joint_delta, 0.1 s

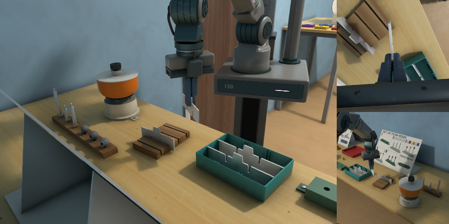R joints 23 34 19 92 -13 56 -37, 599 -89 130, 0 0 -100, -61 79 0, 2. Torso joints 473. Camera 1222 117 410, -83 -36 -43, -37 93 -5

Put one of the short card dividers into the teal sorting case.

R461508478481518507607498
